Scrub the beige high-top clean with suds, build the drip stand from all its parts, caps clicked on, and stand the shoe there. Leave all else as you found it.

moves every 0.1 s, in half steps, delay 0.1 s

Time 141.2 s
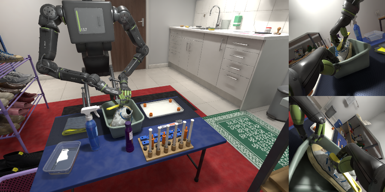C528 R459623455523595479596481518011t525537622i515567625m504561624r488554619l473559609e352565468 L458633484493582443463551578000t515460624i521446625m504443625r488440621l472428609e496560572

Rt492535480i505471489r500500501 Lt502490496i500507497m500504498r500502499l499501500
Lt499500500i500501500m500501500r500501500l500500501
Lt500502500i500498500m500498500r500498500l500498500
Rt491535480r499503501 Lt500504500i500496500m500496500r500495500l499496500
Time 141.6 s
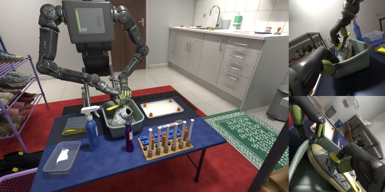C528 R459623455522595479597481518012t525537622i515567625m504561624r488554620l473559609e352565468 L458633484493582443463551578003t515461624i521444626m504442626r488440621l473426609e496560572

Lt500511500i500489499m500490499r500490500l500493500
Lt500517500i500481499m500483499r500486500l499487500
Rt492535480i505470488r500499499 Li500486500m500489500r500491500l500490500
Li500494500r500497500l500497499
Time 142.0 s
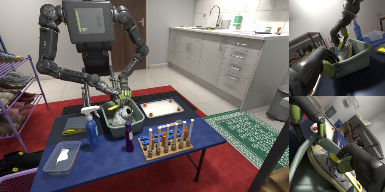C528 R459623455522595479597481518012t523537622i515567626m504562625r487557621l473559609e352565468 L458633485493582443462550578030t515474624i521429625m504428625r488428621l473415609e496560572

Ll500505500
Rt492535480m501488495r501497499 Ll500508500
R498502504 Ll500509500
R494490506
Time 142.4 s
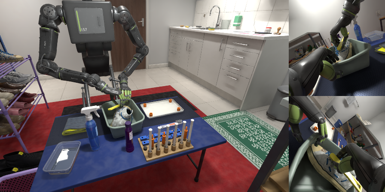C528 R459623455522595479596481518012t522537622i515567626m504562625r488556620l473559609e352565468 L458633485493582443462551578037t515479624i521427625m504427625r488427621l473420609e496560572

R492476508
R493462512
R487458511494498498500
R478460501484492493500
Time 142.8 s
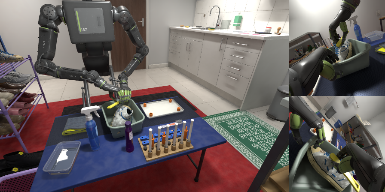C528 R457617456523595479596481518013t522537623i515567626m504563625r488557621l473559609e350564469 L458633484493582443462551578037t515479624i521427625m504427625r488427621l473424609e496560572

R471468487471484489500 L500498506
R467476480461480486500 L503488512l499501500
R465480476457478484500 L503478518
R465482476457476482500 L503470524
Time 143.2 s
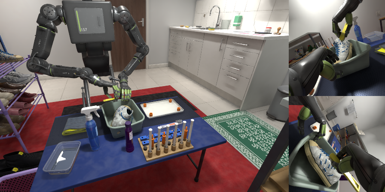C528 R451610452534586461592479534013t522537623i515567626m504563625r488557621l473559609e340562467 L458631486493582443462550578037t515479624i521427625m504427625r488427621l472425609e496559573

R465482474457476482500 L501462512504502504500
R465484474457476484500 L497454488509510512500l501500500
R467486474459478484500t492535480i505469487r500498499 L492450464515516519500
R471488475463480486500 L487446443519520525500e541486476
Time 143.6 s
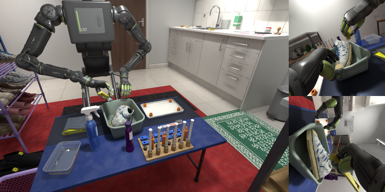C528 R443605446553564444581482556013t522537623i515567626m504563625r488557621l473559609e329555464 L458622486486584448463544582037t515479624i521427625m504427625r488427621l473425609e502554577

R471490479467482488500 L482444429521524527500
R473488479467482488500t495538479i502472488m501488495r500494498 L482444427519526529500
R475488477467484488500 L482446429521526529500
R475490477469484488500t499540478i500475489m501489495 L483448431523524527500
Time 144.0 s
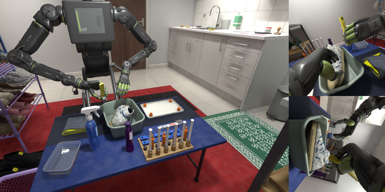C528 R437601440568540439569492571016t515532624i523563625m505563625r487562623l473559609e321549461 L452608469458585469473521594037t515479624i521427625m504427625r488427621l473425609e516550561

R475490479469484488500t501541478i497477491m500490496r501490496 L483450433523524527500
R475490479469484488500 L483452433521524527500
R477490479471484489500t503542477 L485454435521522527500
R479490481473486489500 L487460441519520523500
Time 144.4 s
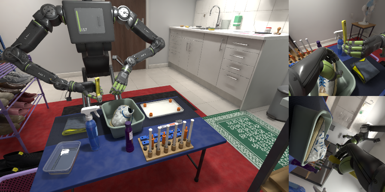C528 R432598435577522440561502579016t515532624i521564625m505563625r487562622l473559609e319546461 L448598457440579489487504599037t515479624i521427625m504427625r488427621l473425609e526544542

R481492483476488491500t504541478i499476490r501491497 L487462445519518521500
R481492485478488491500 L485462449517516521500
R487494487482490493500t504541477 L490468458513514517500
R492498492488494497500 L495478470511510511500e502432422
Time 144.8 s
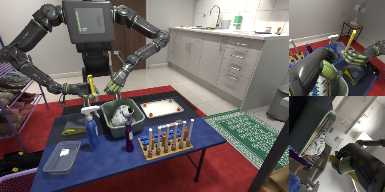C528 R428595431584505446553513584015t518533624i517564625m505563625r487559622l473559609e317544460 L444589445427568509502489599037t515479624i521427625m504427625r488427621l473425609e531528515

R496498496492496496500 L495486478508506510500
R496498496494498498500t502540478i503474489m501490496r500495498 L495488480506506508500e493450444
R498498498494498498500 L497488480506506506500
R496498498494496498500r500497499 L497486480506506508500e489486471
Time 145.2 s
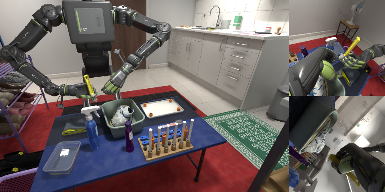C528 R427594430585501448551517584015t520534623i520565626m505563625r487558621l473559609e317544459 L443585440424563516508484598037t515479624i521427625m504427625r488427621l473425609e530517504

R496498496494496498500 L493486480506506508500
R496498496494496496500 L491486482506506508500
R496498496494496496500 L493486482506506508500
R496500498494498498500t502540478 L490478466511512513500
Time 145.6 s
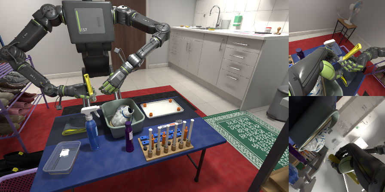C528 R426593429587496451549519585015t520534623i521565626m506563625r487559622l473559609e317544459 L441582435422558523514480597037t515479624i521427625m504427625r488427621l473425609e528521502

L483460437519522523500
L476448421524526531500
L476448429521524529500
L481460447517518523500
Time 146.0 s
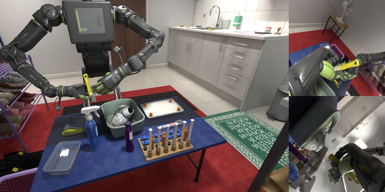C528 R425593429587495451549520585015t521534623i521565626m506563625r487559622l473559609e317544459 L437572422418540542532471590037t515479624i521427625m504427625r488427621l473425609e519528494

L488470461513514517500
Rt503539478i499473488m499490496r501495498 L493482474508510510500
L498492490504504504500
hold
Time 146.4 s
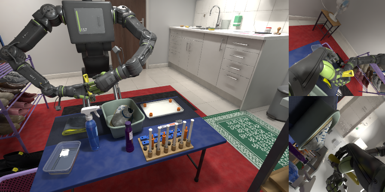C528 R425593429587495451549520585015t521534623i522565626m505563625r487559622l473559609e317544459 L434566415419527553544468584037t515479624i521427625m504427625r488427621l473425609e505529482

hold
hold
L501508512494502508500
L499512520489504519500
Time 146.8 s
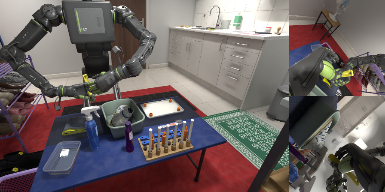C528 R425593429587495451549520585015t522534623i522565626m505562625r487558621l473559609e317544459 L434566416419525553545470584037t515479624i521427625m504427625r488427621l473425609e505530482

L499512524487504521500
L497512524487504521500e483540519
Ri498472488 L497512524487504523500
L495514526489504521500
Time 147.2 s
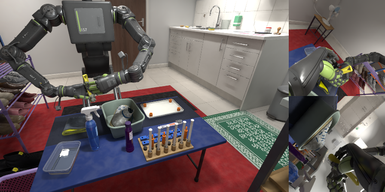C528 R425593429587495451549520585014t522535623i519566626m505562625r487557621l473559609e317544459 L434568420417517553551486585037t515479624i521427625m504427625r488427621l473425609e502539487

L487510529491502516500e479536515
Rt499536480i505474490m501491496r501500500 L479510529493502512500e483534517
L475508525496502508500e489520511
Rt496534481i505472489 L477506519
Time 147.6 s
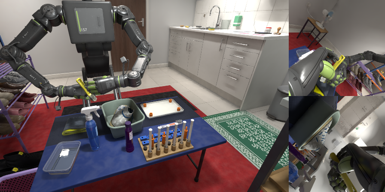C528 R425593429587495451549520585011t526538622i516567626m504561625r488555620l473559609e317544459 L430570425416512554554495584037t515479624i521427625m504427625r488427621l473425609e500544490

R502500502i503470488 L481502515
L485504513
Rt494535481i500468486r500499500 L492502508
Rt495538479m501491496r500493497
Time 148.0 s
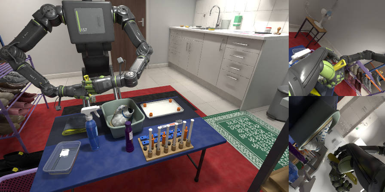C528 R426593429587495451549520585014t524534623i525565626m505562625r488559622l473559609e317544459 L426571428416511554554496584037t515479624i521427625m504427625r488427621l473425609e500547492

hold
Ri501473489r500497499
Lt500496501i500499501m500506500r500505500l500506500
L500500504498500500500t500489501m500512500r500511500l500512500
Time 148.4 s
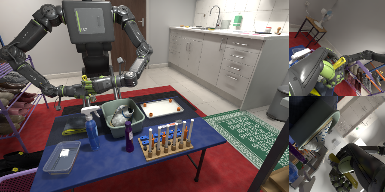C528 R426593429587495451549520585013t523535623i516565625m505562625r487557621l473559609e317544459 L426571428416511554554496584038t515479624i521426625m504427625r488427621l473425609e500547492

Lt500489500m500503500r500511500l500512500
Lt500494500i500502500m500502499r500504500l500504500
Lt500497498i500506499m500502498r500499500l500498500
Lt500495497i500507498m500504498
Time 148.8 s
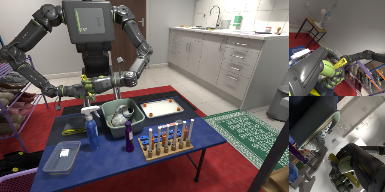C528 R426593429587495451549521585013t523535623i516565625m505562625r487557621l473559609e317544459 L426571428416512554554496584024t515468624i521428626m504432625r488436621l473435609e500547492

Lt500497498i500505499m500503499
Lt500497499m500503499r500501500
Lt500498499i500501500r500501500
Lt500497499i500502499
Lt500497499m500503499
Rt497537480i504474490 Lt501497499i500502500
